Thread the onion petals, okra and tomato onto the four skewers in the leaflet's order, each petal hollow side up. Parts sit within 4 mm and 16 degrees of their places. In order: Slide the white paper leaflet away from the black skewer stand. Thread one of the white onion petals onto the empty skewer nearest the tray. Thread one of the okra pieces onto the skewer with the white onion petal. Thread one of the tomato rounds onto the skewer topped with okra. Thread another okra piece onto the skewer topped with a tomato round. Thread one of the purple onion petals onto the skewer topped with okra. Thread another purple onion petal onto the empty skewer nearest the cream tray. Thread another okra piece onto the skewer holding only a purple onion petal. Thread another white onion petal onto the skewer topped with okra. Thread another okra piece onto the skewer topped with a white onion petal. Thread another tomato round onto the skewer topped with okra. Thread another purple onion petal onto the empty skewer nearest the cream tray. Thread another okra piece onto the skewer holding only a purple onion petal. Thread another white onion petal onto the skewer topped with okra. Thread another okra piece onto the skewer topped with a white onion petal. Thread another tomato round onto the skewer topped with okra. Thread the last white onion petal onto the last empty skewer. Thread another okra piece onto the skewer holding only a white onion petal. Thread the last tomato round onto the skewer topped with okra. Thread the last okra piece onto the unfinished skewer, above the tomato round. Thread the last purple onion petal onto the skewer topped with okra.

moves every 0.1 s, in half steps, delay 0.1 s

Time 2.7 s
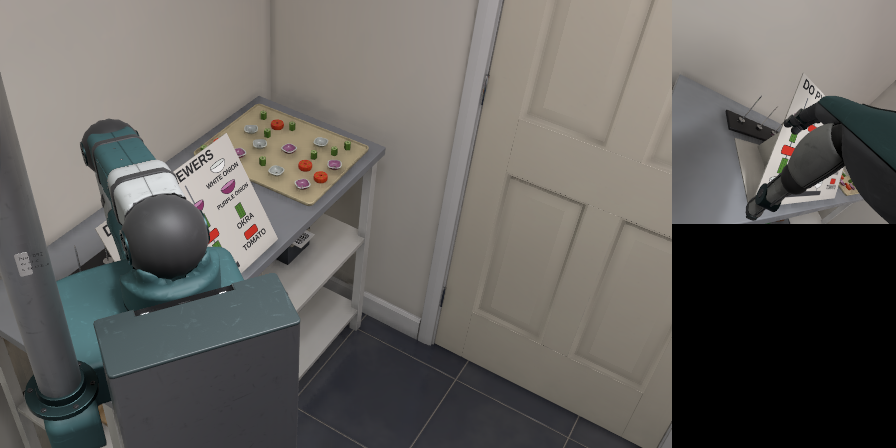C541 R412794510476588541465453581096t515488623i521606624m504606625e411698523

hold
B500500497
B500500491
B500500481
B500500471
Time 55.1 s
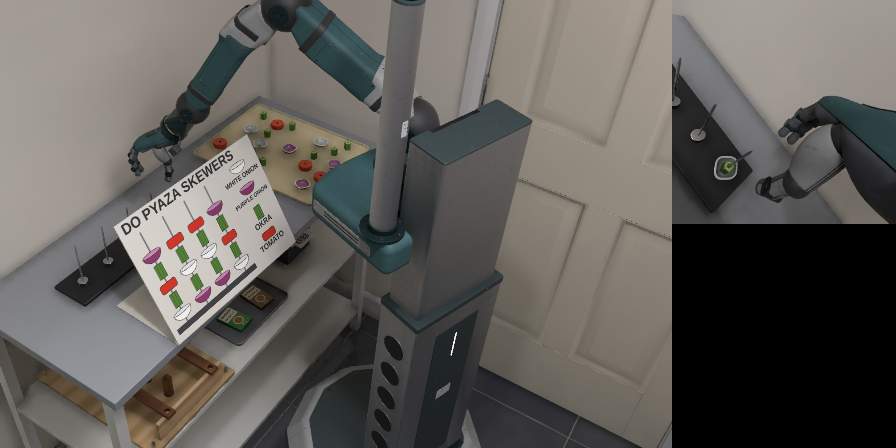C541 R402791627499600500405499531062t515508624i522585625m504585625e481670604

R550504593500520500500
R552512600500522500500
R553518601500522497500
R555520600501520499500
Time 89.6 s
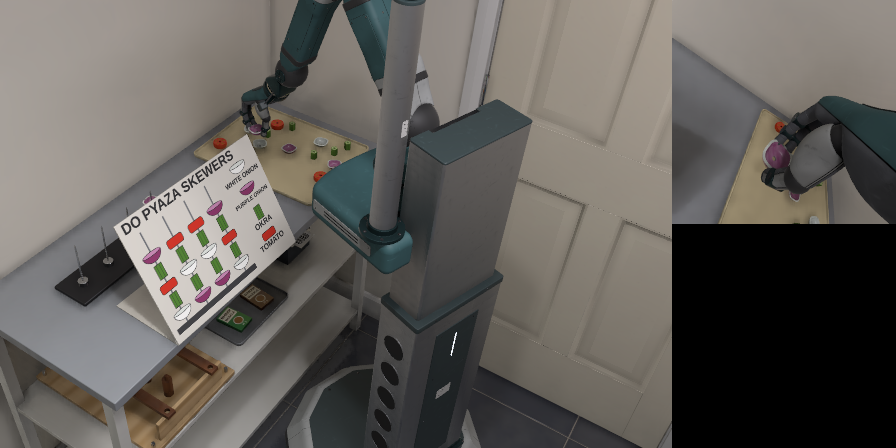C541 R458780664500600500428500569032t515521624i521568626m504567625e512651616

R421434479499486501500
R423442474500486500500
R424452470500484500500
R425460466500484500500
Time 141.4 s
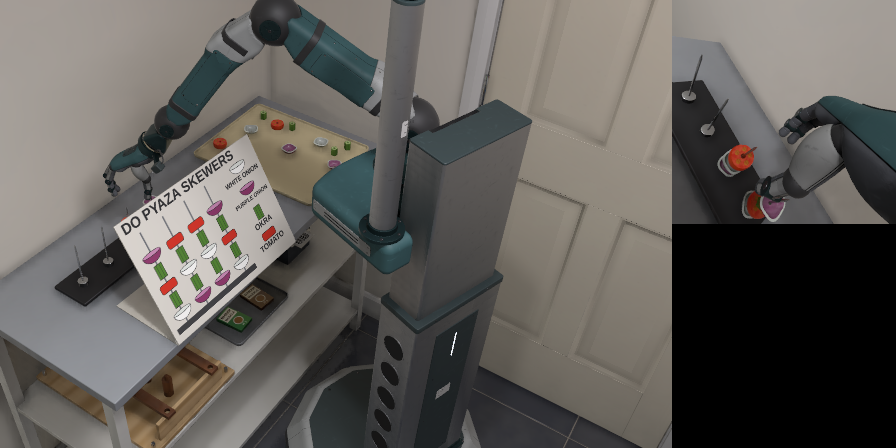C541 R392792609500600500402500519062t515508625i521586626m504586625e476673596

R553494593500518500500
R554502597500520500500
R557506600499522499500
R559508601500522497500
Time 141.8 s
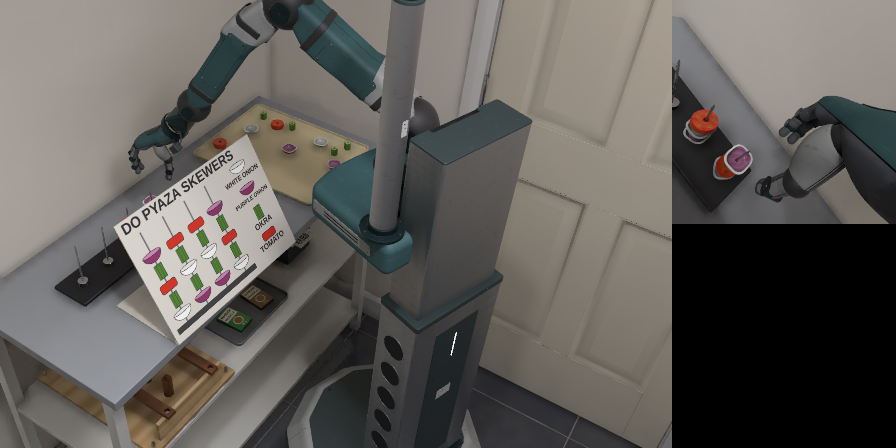C541 R403791628499600500405499533062t515508625i521586626m504586625e482669604

R557510600501520499500
R557516600500520500500
R557520600500522500500
R559522598500522500500
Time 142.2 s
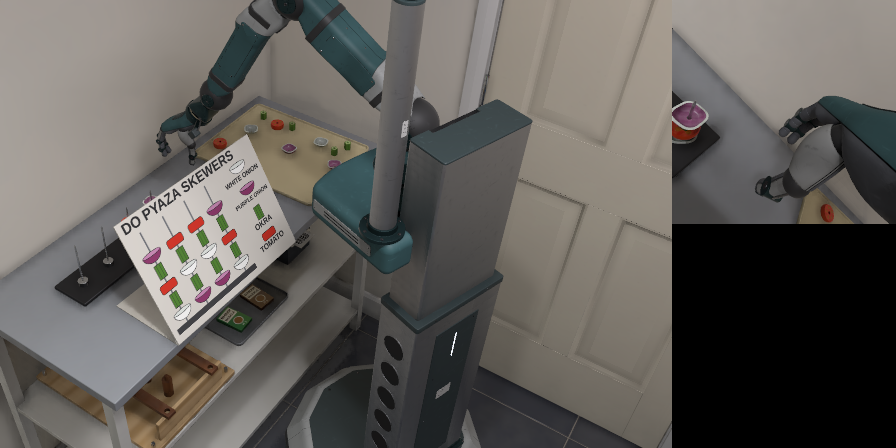C541 R414793648500600500412500547062t515508625i521586626m504586625e486668613

R564526595500520500500
R571528591501520499500
R575528586500522500500
R581526581500522500500
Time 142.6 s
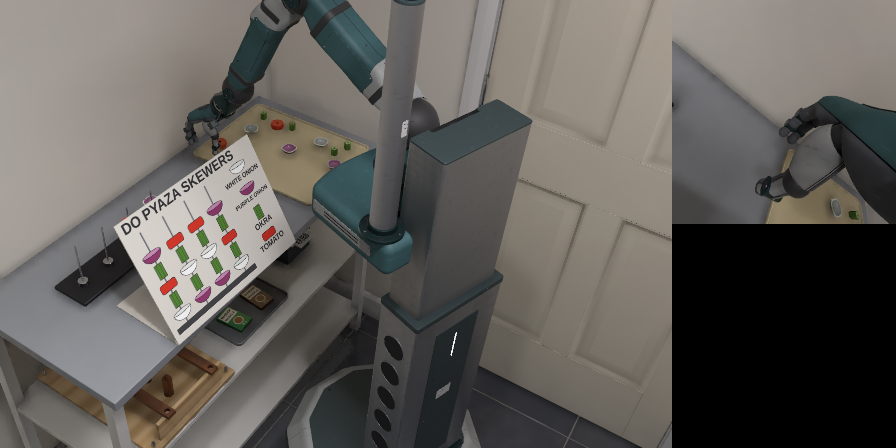C541 R428799667500600500420500560062t515508625i521586626m504586625e490671624

R585528576500522500500
R588526573503522500500
R589526569503522500500
R592528566501522499500
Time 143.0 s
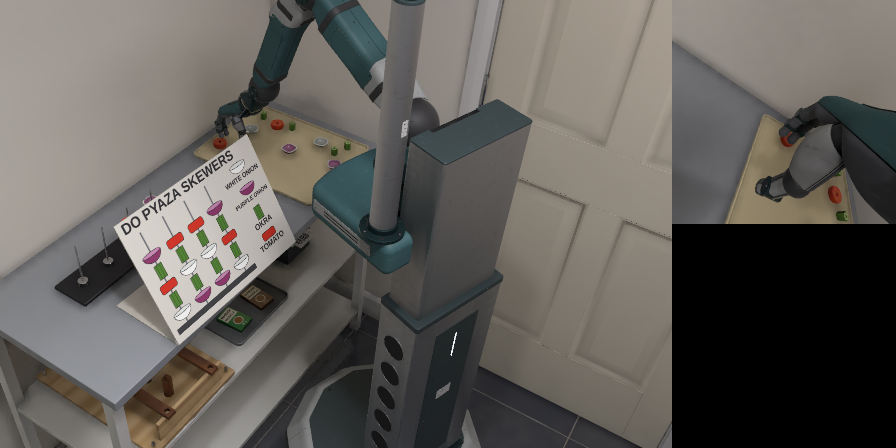C541 R445804682500600500431500572062t515508625i521586626m504586625e495674633

R593530565500522500500
R593530565500522500500
R590534565500522500500
R587536565501520499500
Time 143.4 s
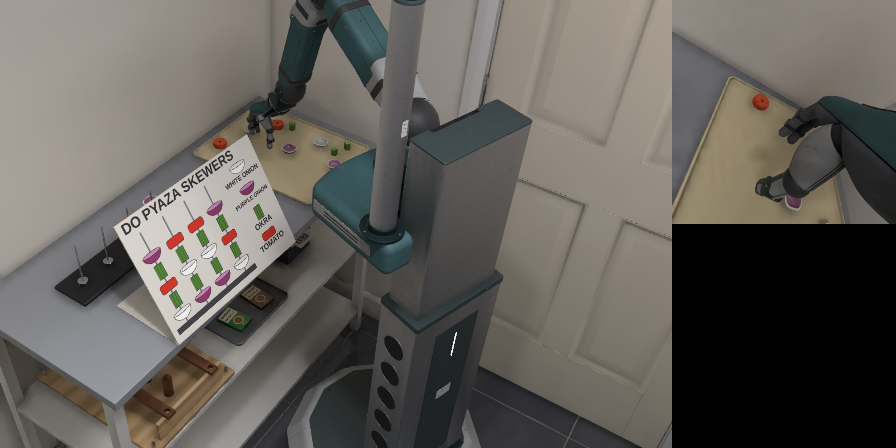C541 R463811695500600500443500582062t515508625i521586626m504586625e503677643

R578540557501518499500
R564540549500516500500
R542532534500510500500
R526522522501506499500
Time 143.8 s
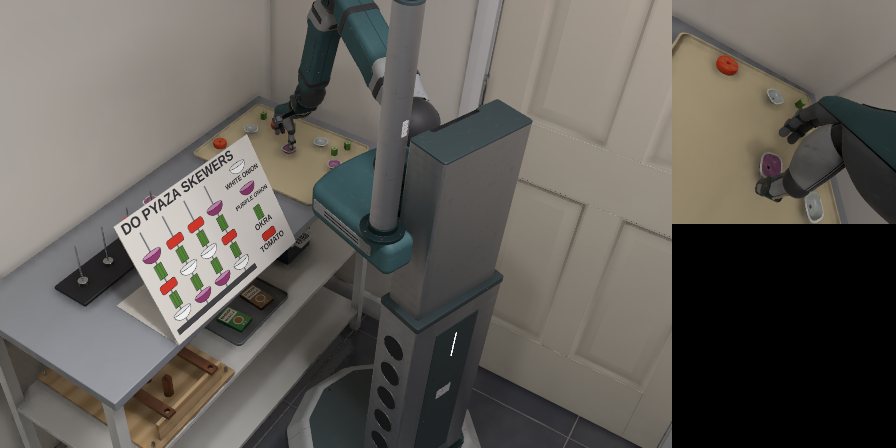C541 R478819706500600500454500589062t515508625i521586626m504586625e509684651

R513512509
hold
R501500501
R501500501500500500500
Rt500505500i500495500m500495500
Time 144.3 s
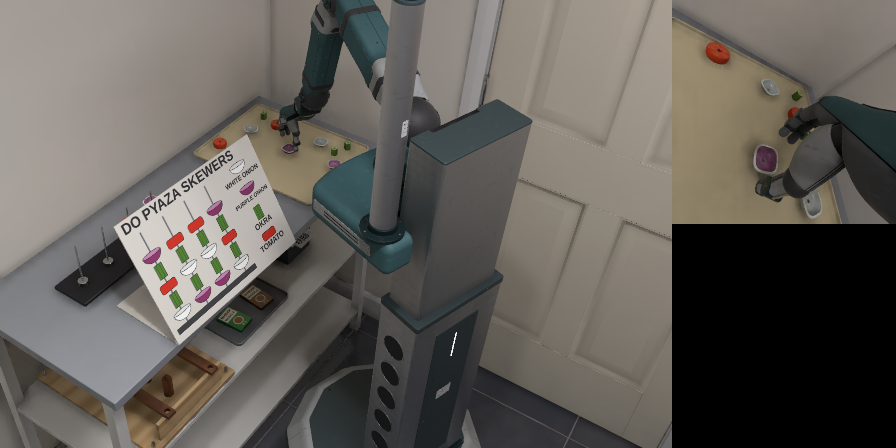C541 R480821708500600500455500590062t515508625i521586626m504586625e511687653

R499506501
R496514504m500495500
R495522506t500504500i500495500m500495500
R496526504t500504500i500495500m500495500
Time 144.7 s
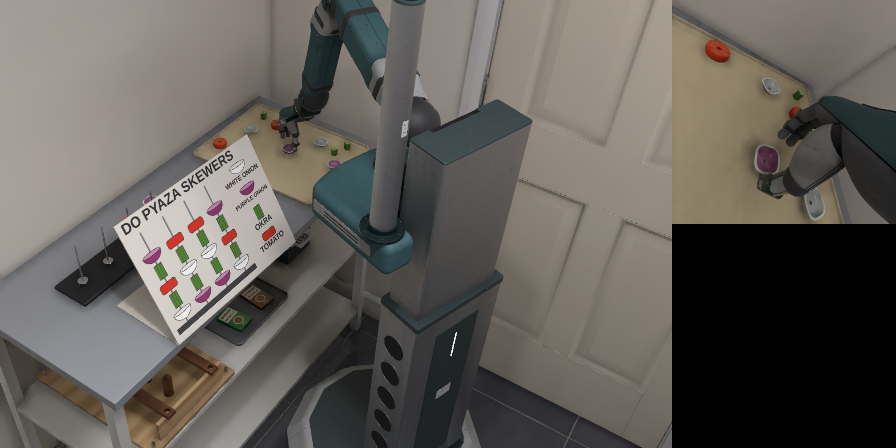C541 R479823708500600500455500590053t515513625i521581626m504581625e511688654

R497524503t500504500i500495500m500495500
R500522500t500504500i500495500m500495500
R500514500t500504500i500494500m500495500
R500508500t500504500i500494500m500495500
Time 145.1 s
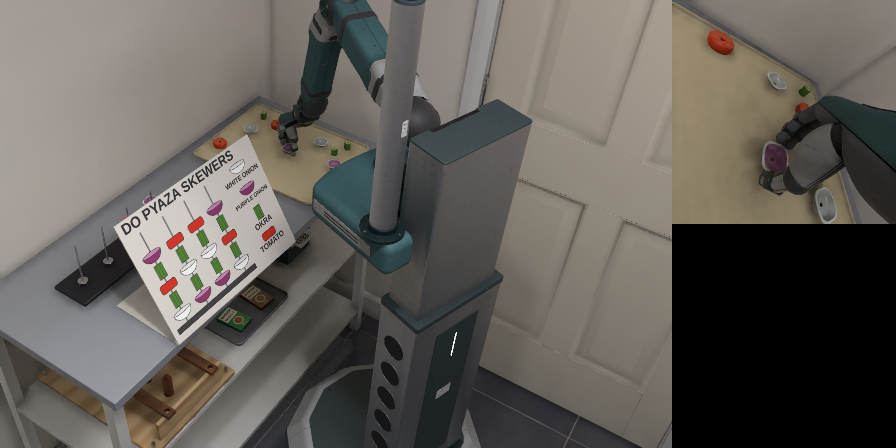C541 R479828709500600500455500589042t515517625i521574626m504574625e510693656

Rt500504500i500494500m500495500
Rt500505500i500494500m500495500
Rt500500499i500499500m500495500
R500500500t500503499i500498499m500500499
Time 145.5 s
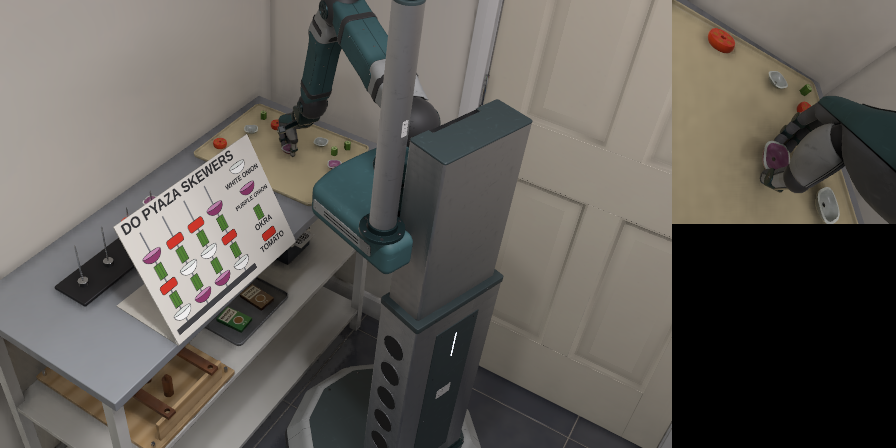C541 R479829709500600500455500589035t515519625i521569626m504569626e510694656

Rt500507499i500495499m500499499
Rt500512498i500493498
R500498500m500497500
R500484500
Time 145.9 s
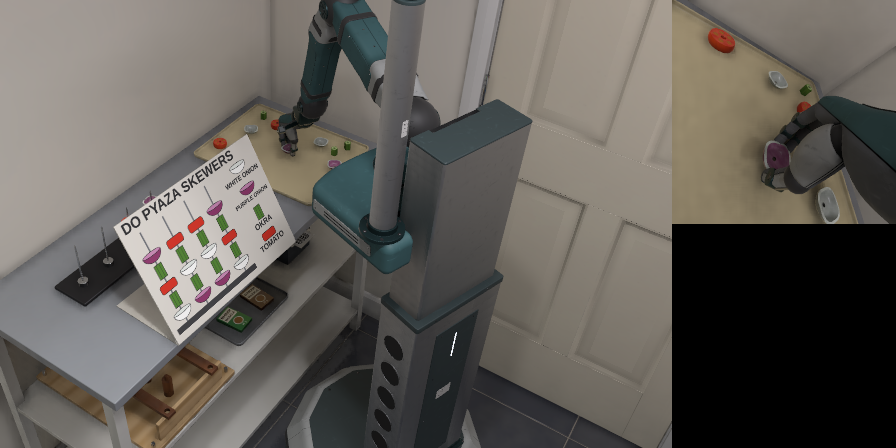C541 R479829709500600500455500589033t515521624i521568625m504569625e510694656

R499466499t502509499i499493499m500497499
R491446495500498500500
R481434488500496500500
R462434476500490500500
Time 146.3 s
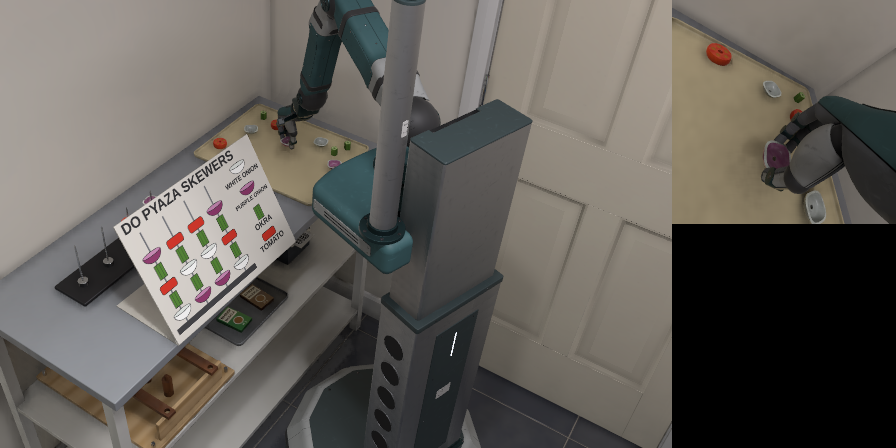C541 R478820708500600500455500589032t515521624i521568626m504568625e510689654

R442442462500486500500
R423452450500482500500
R410460444500480500500
R403468440499478499500
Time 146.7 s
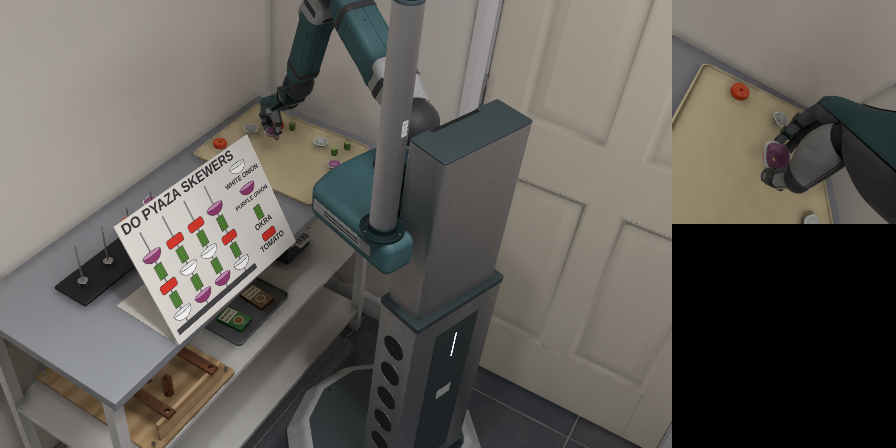C541 R465809700500600501445499584032t515521624i521568626m504568625e507678646

R402474438499478499500
R400478437500478500500
R400478434500478500500
R401478433500478500500
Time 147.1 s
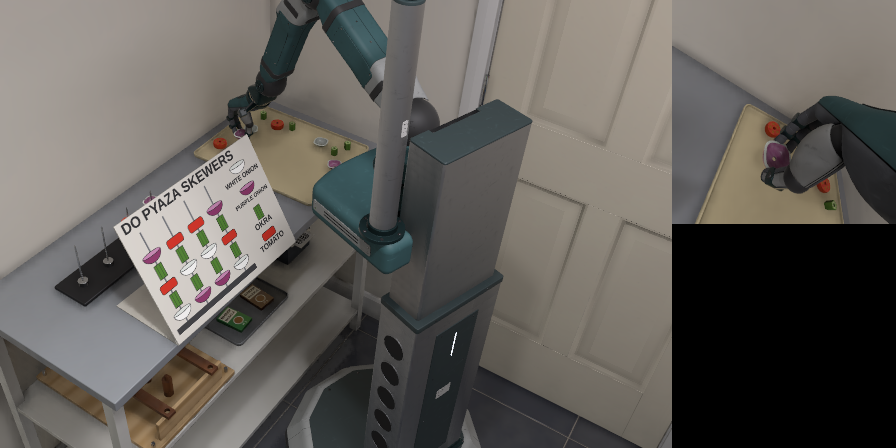C541 R445804688500600500432500573032t515521624i521568626m504568625e498675637

R403478431500478500500
R405478428500478500500
R408480425499480501500
R414482420499480501500
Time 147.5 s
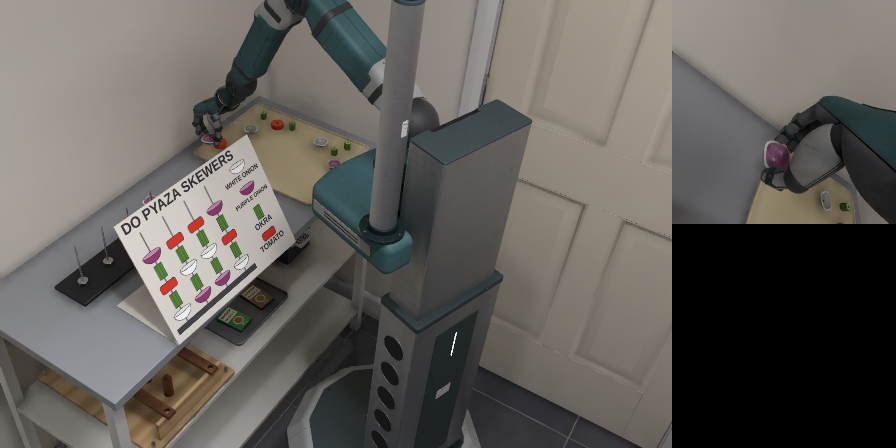C541 R425799674501600500421500561032t515521624i521568626m504568625e491674629

R418484415500478500500
R422482411501478501500
R426484406499480501500
R429486404499480501500
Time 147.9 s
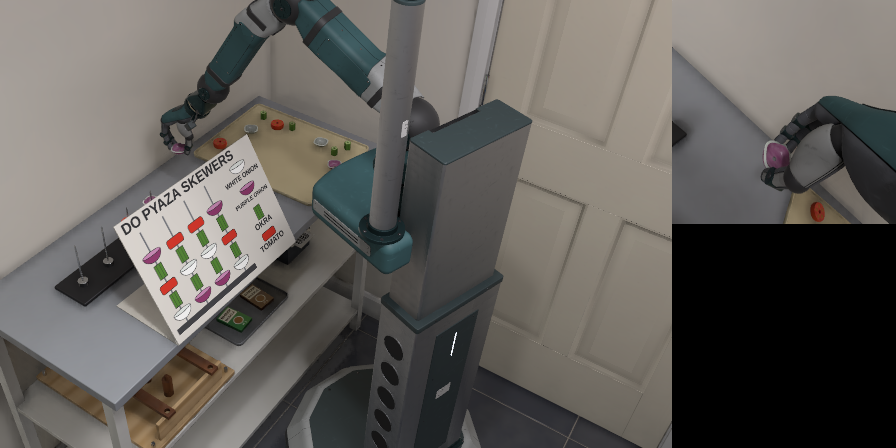C541 R409795657500600500413500549032t515521624i521568626m504568625e485674620

R434490400500480500500
R440490397500478500500
R442490395500480500500
R447490393499480501500
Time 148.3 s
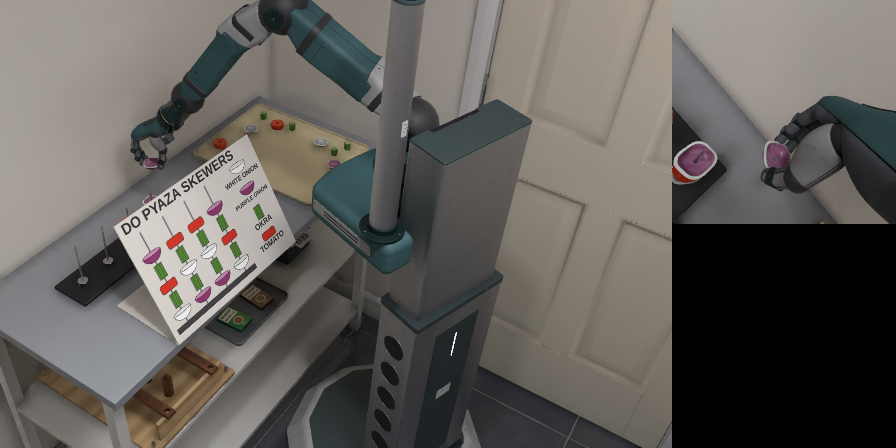C541 R395793636500600500406500535032t515521624i521568626m504568625e479675610

R451492391499480501500
R456494388500480500500
R459496388500480500500
R463496387500480500500
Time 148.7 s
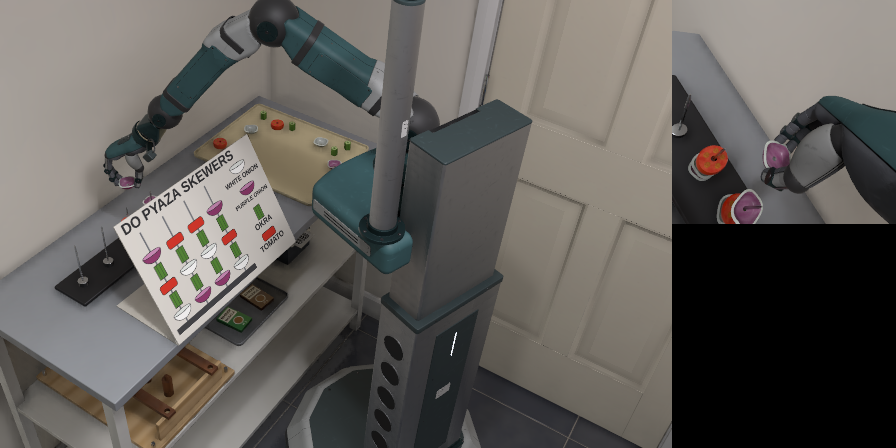C541 R385792614500600500402500521032t515521624i521568626m504568625e475676600

R466498387500480500500
R471500396499482501500
R476506412499486501500
R484512438499490501500
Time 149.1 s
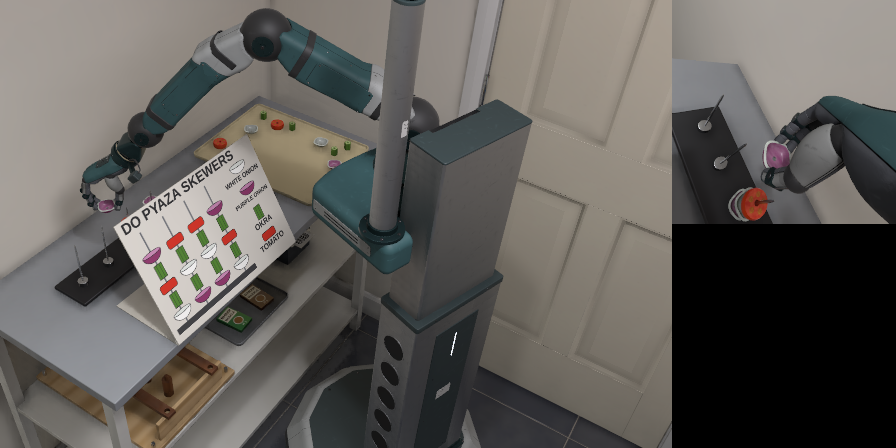C541 R379792593500600500400500507032t515521624i521568626m504568625e472678590

R490514464500494500500
R497510483
hold
R501500499499500501500
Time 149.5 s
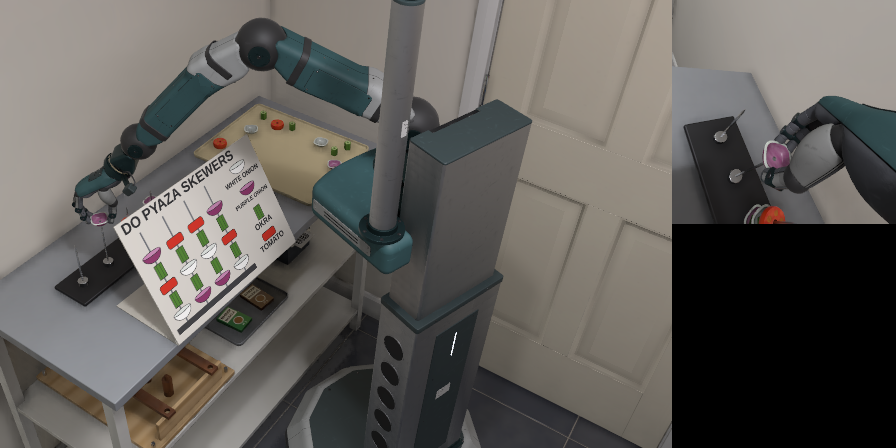C541 R377794586500600500400500503032t515521624i521568626m504568625e470681586

hold
hold
R500504500
R500508500
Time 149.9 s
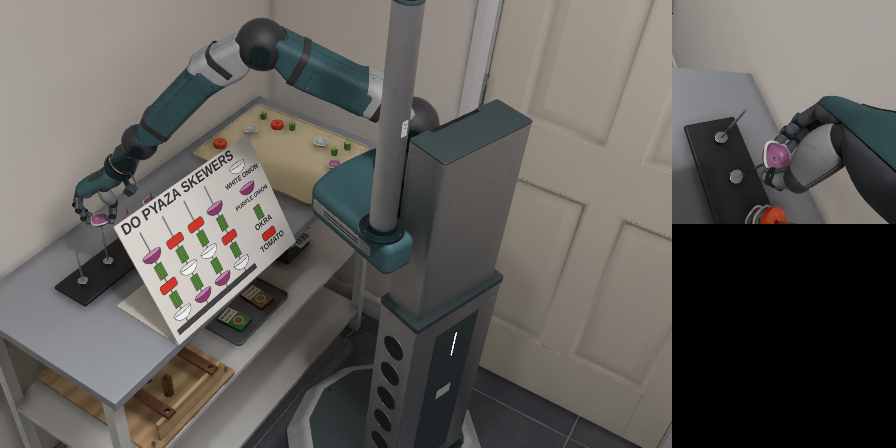C541 R377794586500600500400500504032t515521624i521568626m504568625e470681586

R500514500500500500500
R500516500
R499522501500500494500
R499528501500500489500
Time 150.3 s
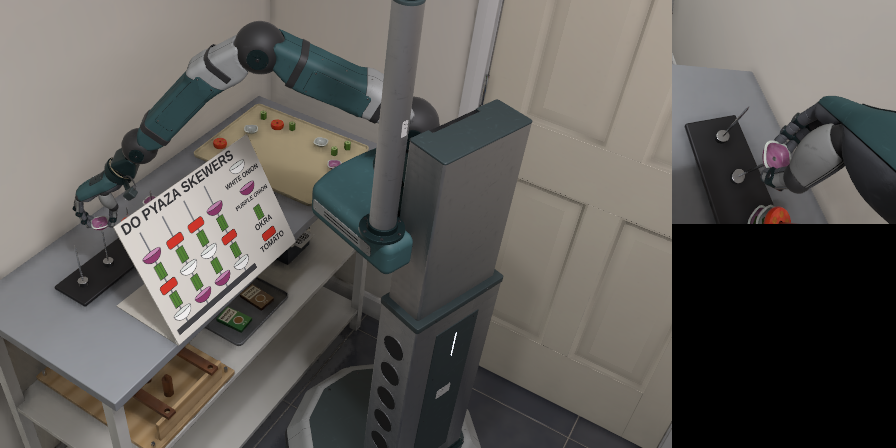C541 R377797586500600500400500504032t515521624i521568626m504568625e470683586

R496534502499500483500t500509498i500492498m501499500
R494540500499500480500
R494542500499500483500
R497544500
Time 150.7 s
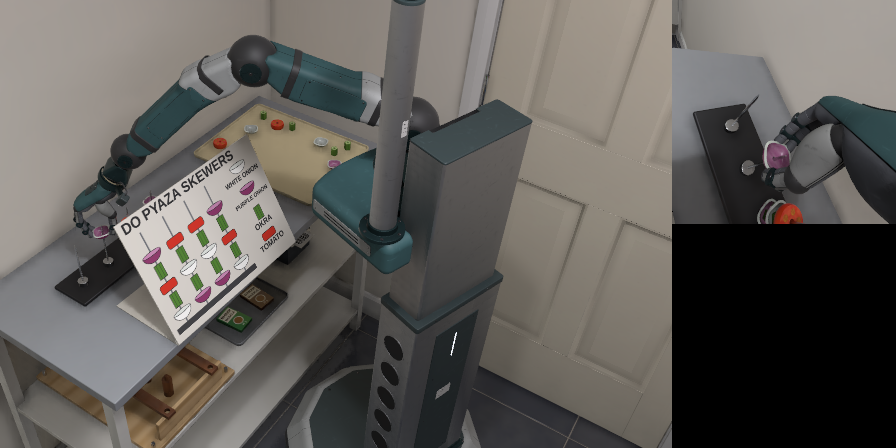C541 R376805586513599499401513504032t515521624i521568626m504568625e466690586

R500542500500500497500
R500542500
R500540500
R500538500
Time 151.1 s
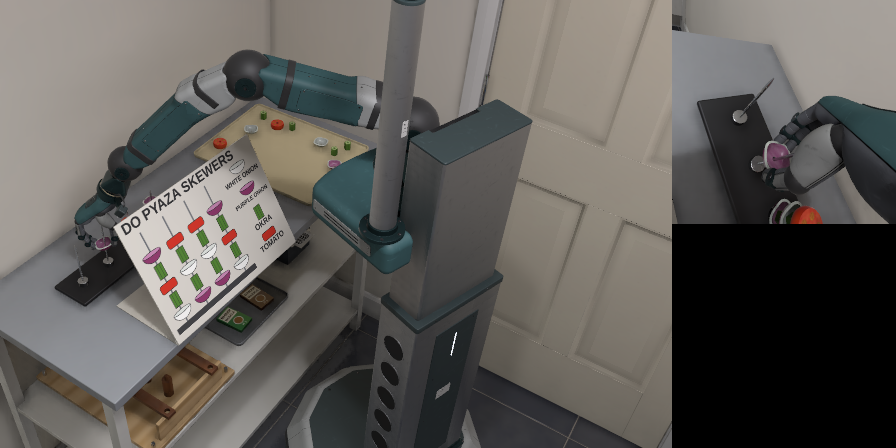C541 R376814586516599499401516504032t514521624i522568625m504568625e463698586

R501532501t502510499
R501528501
R500520500
R500512500
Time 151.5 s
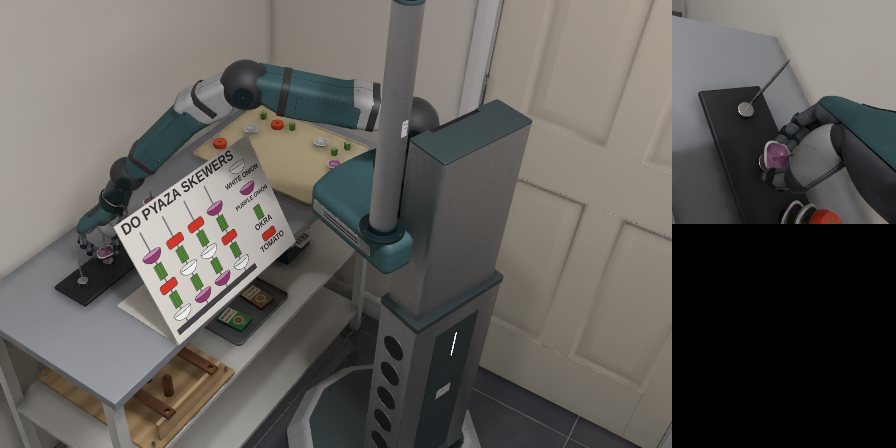C541 R376820586516599499401516504032t515521624i522568626m504568625e462704586

R500504500
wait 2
Rt501505499i500497499m500499500
R500498500t500501500i500500501m500499500
R500496500t500498500i500502500m500502500
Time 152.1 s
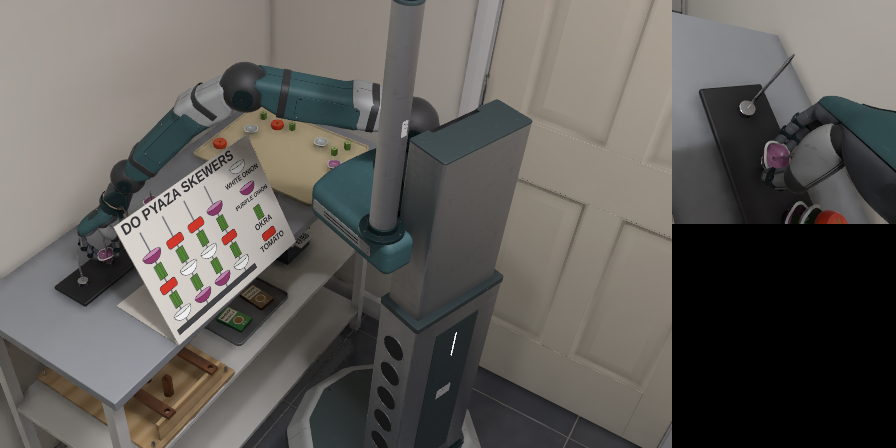C541 R376821586515599499401515504032t515521624i522568626m504568625e462705586

R500494500t500496500i500504500m500505500
R500482500t500493500i500509499m500509500
R500466500
R500436500t500499500i499505500m500504500
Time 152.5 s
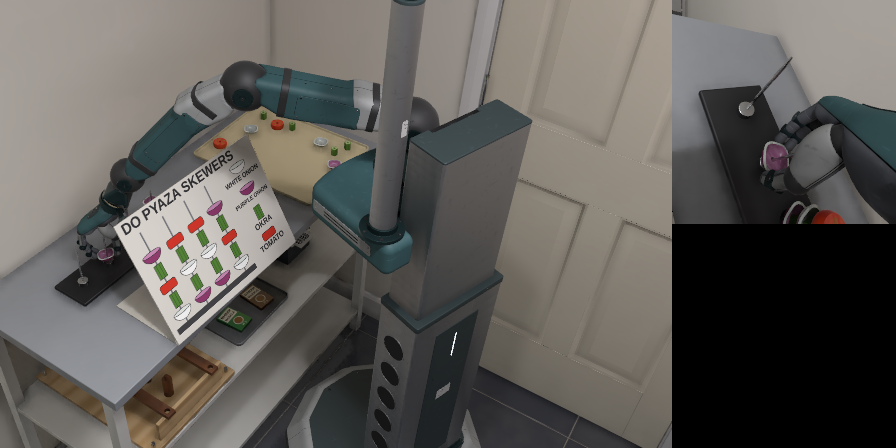C541 R376820586515599499401515504041t515517625i522573626m504573625e462704586

R501416501
R504422504500500508500
R507440504501500517500
R509452505501500520500t500501500
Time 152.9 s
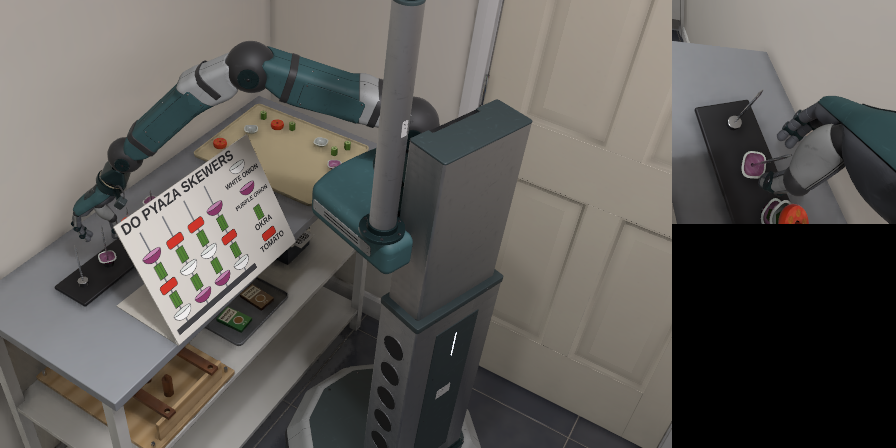C541 R376805586513599500401513504047t515515625i521578626m504577625e466692586

R512454508501502520500
R519450521500504511500
R532446536500506503500
R549454553500510500500
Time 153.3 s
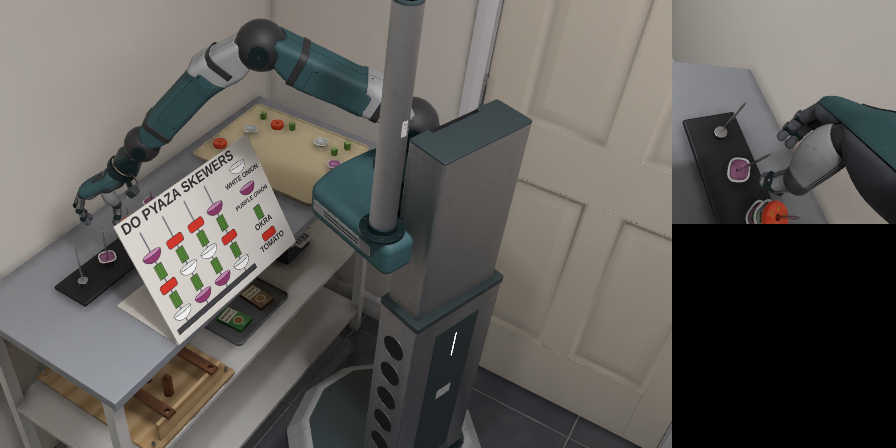C541 R379795588500600500400500505047t515516625i521578626m504577625e471681587

R562466569500514500500
R569478578499516499500
R572484584500516497500
R572486587501516499500
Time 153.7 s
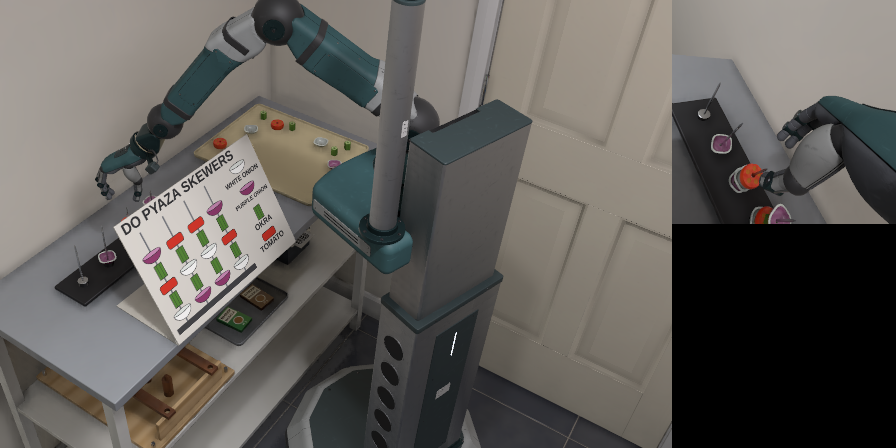C541 R390787601499600500401499514047t515516625i521578626m504577625e479669593

R574486588501518499500
R575488586500520500500
R575490586500520500500
R575492589500520497500
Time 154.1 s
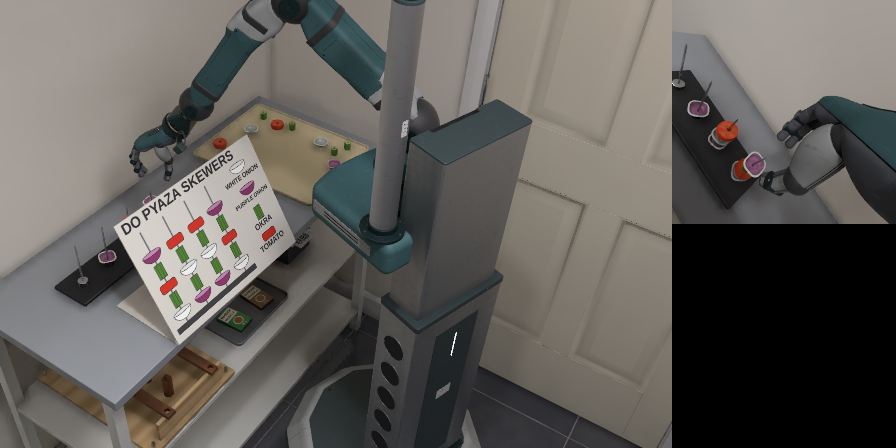C541 R406784618499600500404499527047t515516625i521578626m504577625e487662600

R575492589500522497500
R575494589500522500500
R575494589500522500500
R578496589501524499500
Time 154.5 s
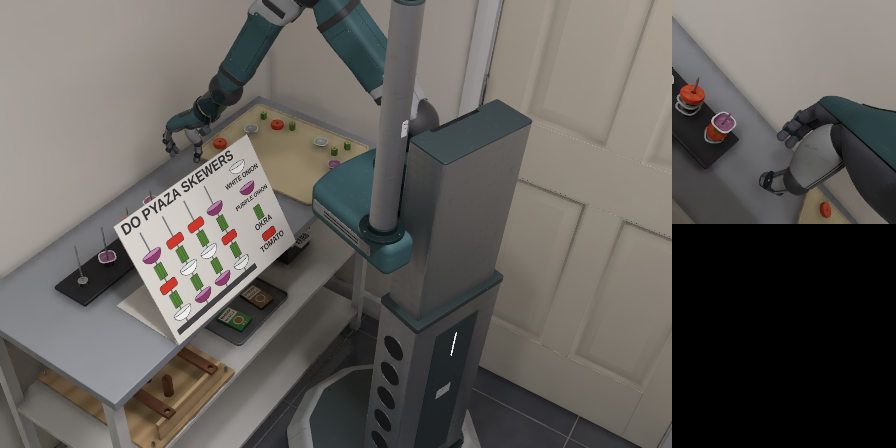C541 R421783636499600500409499542047t515516625i521578626m504577625e495657607

R578498589501524499500
R578502589501524499500
R577504588501524499500
R577506588500526500500
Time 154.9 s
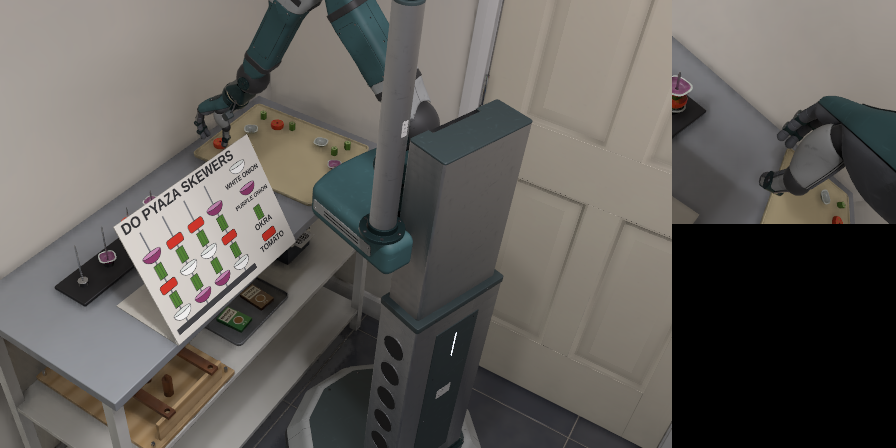C541 R437782653500600500418500557047t515516625i521578626m504577625e502655614

R581508586500526500500
R584514583501526499500
R585518582501524499500
R586522578501524499500
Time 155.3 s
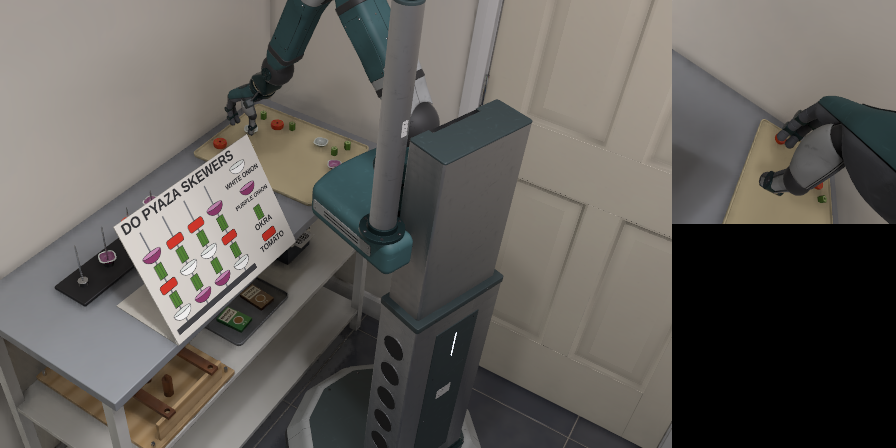C541 R453784670499600500430500571047t515516625i521578626m504577625e508655621

R589528575500524500500
R590534567500524500500
R593540562500524500500
R594546555500524500500
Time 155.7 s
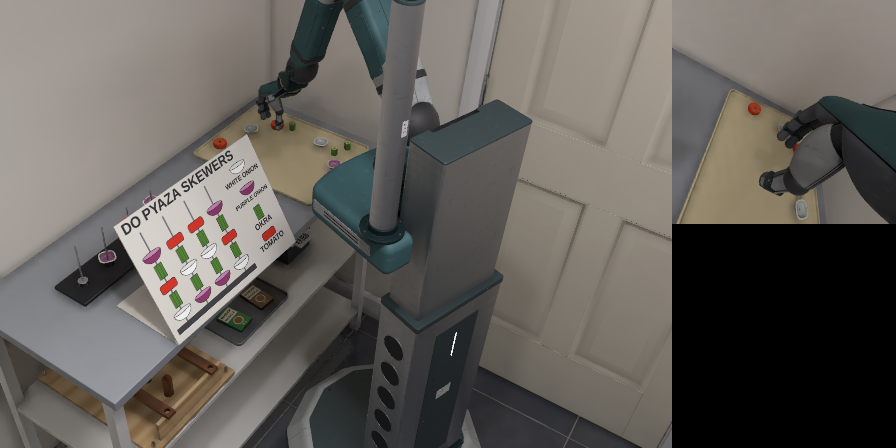C541 R470790685500600500443500582047t515516625i521578626m504577625e513659631

R594552549501522499500
R592556545501522499500
R592560542501522499500
R589562539500522500500
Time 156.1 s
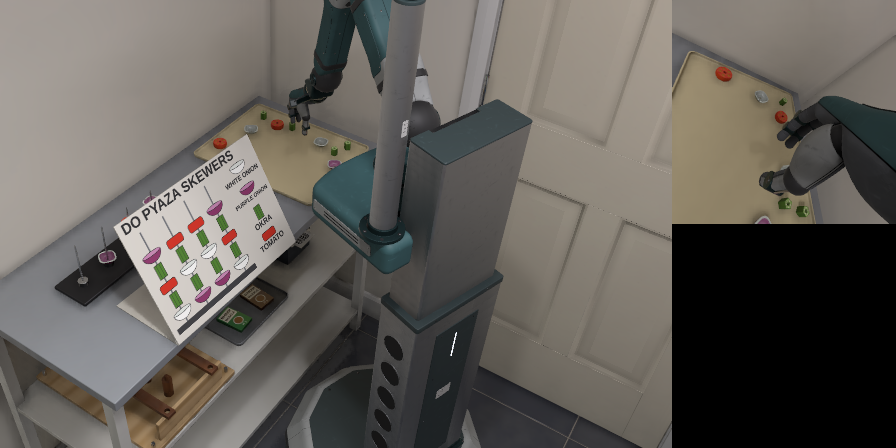C541 R489800695500600500458500591047t515516625i521578626m504577625e518665642

R585564541500520500500
R575560537501518499500
R562554533501514499500
R543540524501510499500
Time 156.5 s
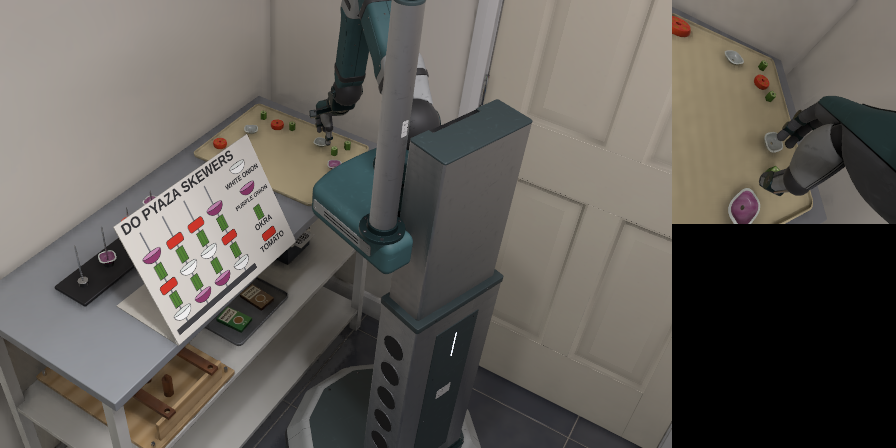C541 R506813703500600500472500596047t515516625i521578626m504577625e525676653

R527526515
R514512508
R506504503500502500500
R501500501
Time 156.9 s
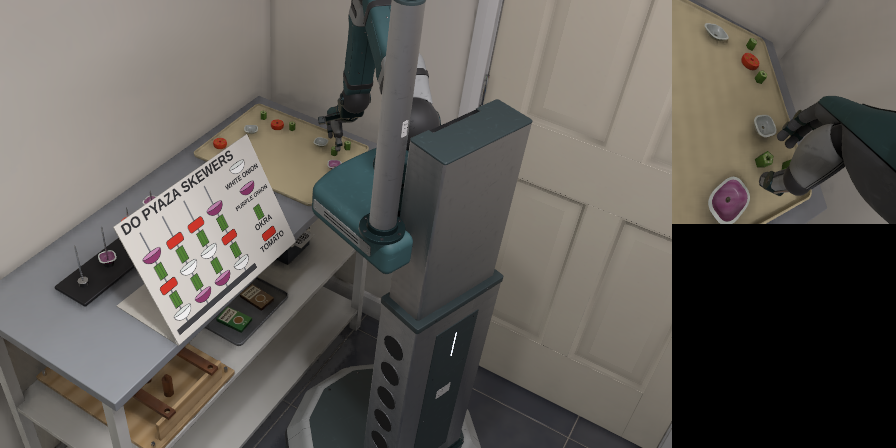C541 R512820706500600500476500597047t515516625i521578626m504577625e528682657

hold
Rt500505500i500494500m500495500
R497506503
R497514506t500505500i500494500m500495500
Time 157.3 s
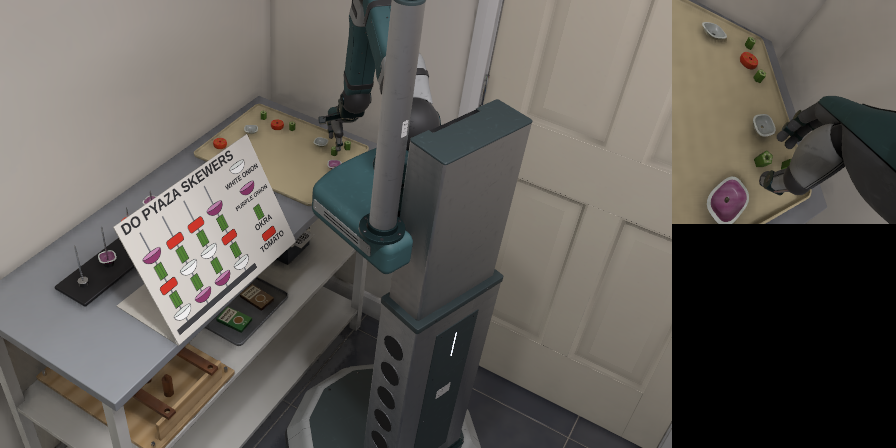C541 R512820706500600500477500597042t515518625i521575626m504575625e528682657

R497522506t500505500i500494500m500495500
R499526504t500505500i500494500m500495500
R497524503i500494500m500495500
R499520501t500505500i500494500m500495500
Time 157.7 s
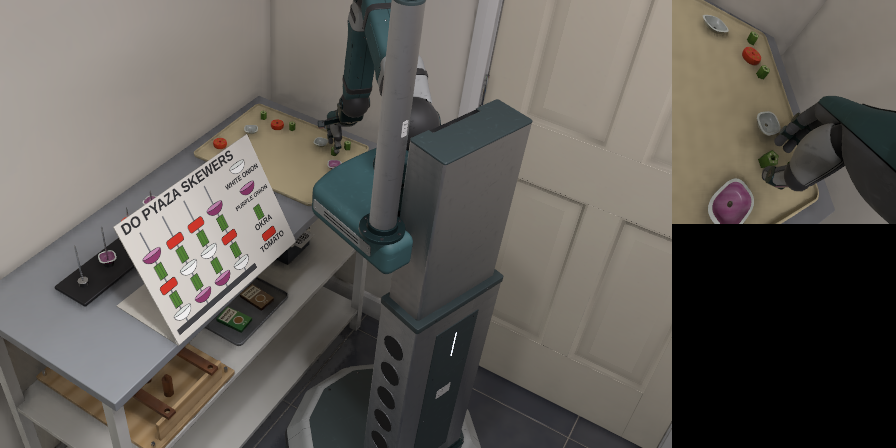C541 R512824708500600500477500597029t515524625i521567626m504569625e527686659

R500514500t500505500i500494500m500495500
R500508500t500505500i500494500m500495500
R500504500t500505500i500493500m500495500
Rt500505500i500493500m500495500
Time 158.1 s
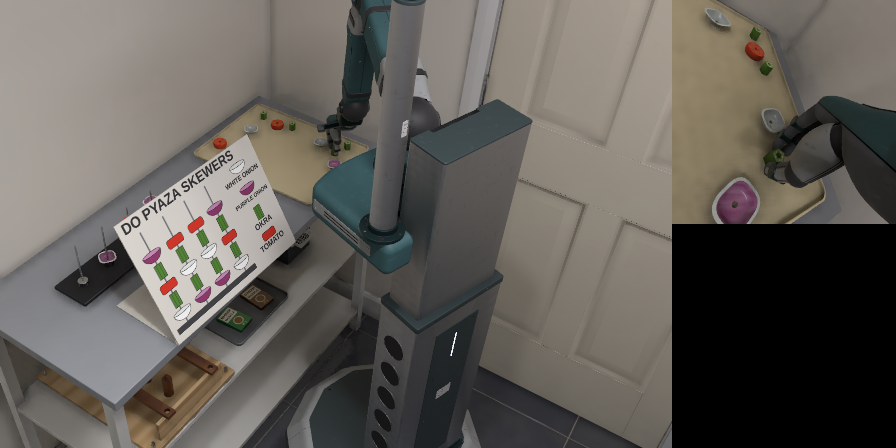C541 R511827708500600500477500597018t515529625i521561626m504563626e527689660

R500500500t500500499i500499500m500495500
Ri500500499m500494500
Rm500494500
Rt501502500i500496499m500499500
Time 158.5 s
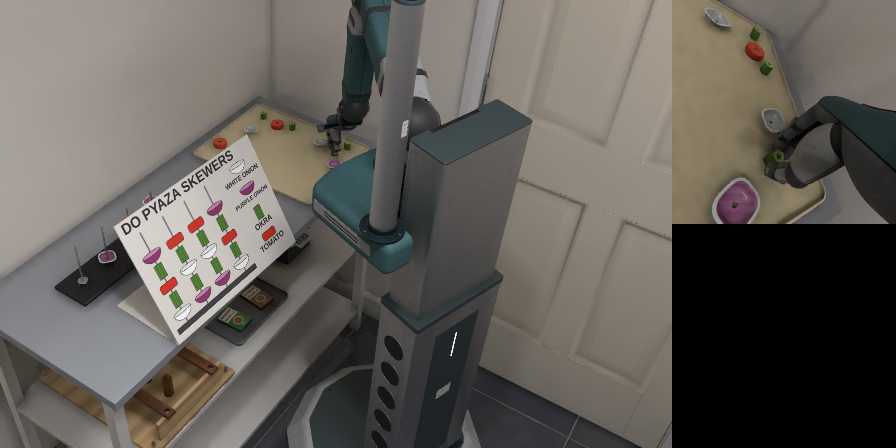C541 R511827708500600500477500597015t515528624i521559626m504557626e527689660

R500498500t501506499i500493499m500500499
R500484500t501510498i500491498m500499498
R500468500i500493498
R493446496500498500500t501506499i500496499
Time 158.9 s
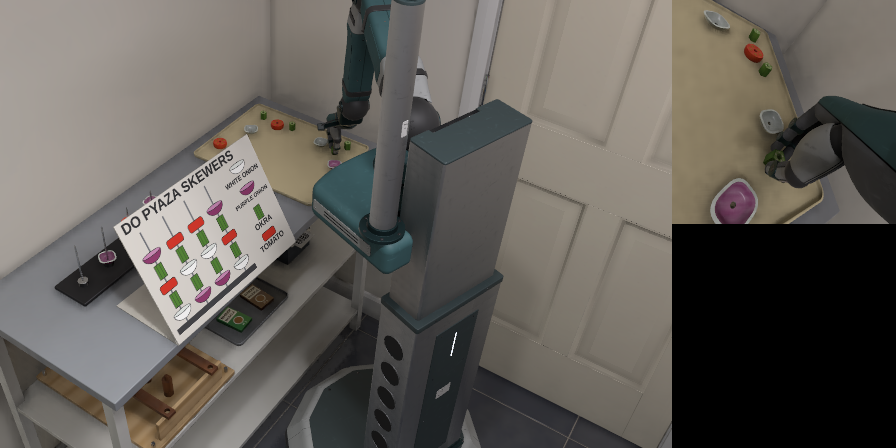C541 R511825708500600500477500597010t515531624i521556626m504555625e527688660

R485430489500496500500t501506499i499495499
R468424479500492500500i499495498
R452426469500488500500t501507498i499494497
R436430457500482500500t502509498
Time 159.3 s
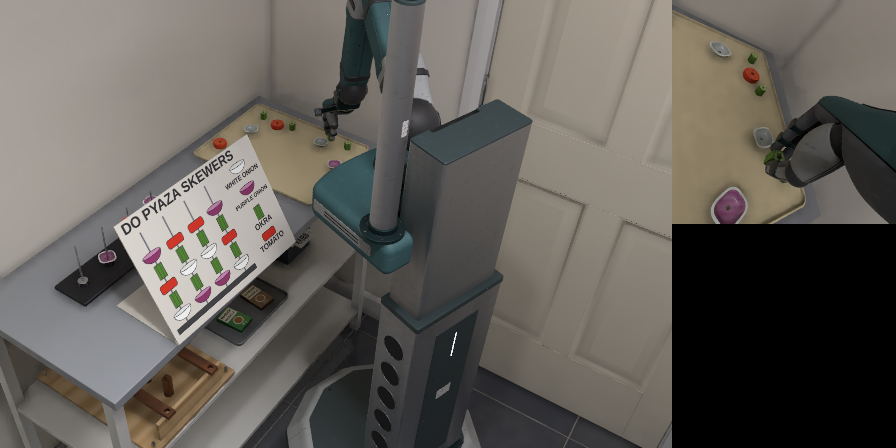C541 R507811705500600500472500596010t514531624i521556626m504555625e526676653

R426436450500480500500i499493498
R419442446500478500500
R415448445500478500500
R412450442497476500500m500498499
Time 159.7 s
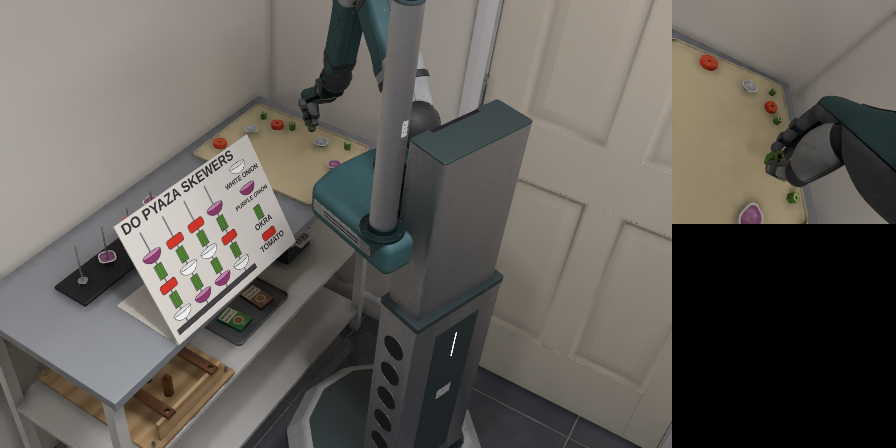C541 R492798695500600501459499591010t515531624i521556626m504555625e521664642

R413452441497476500500
R412450442499476501500
R410450441499476501500
R411452440499476501500
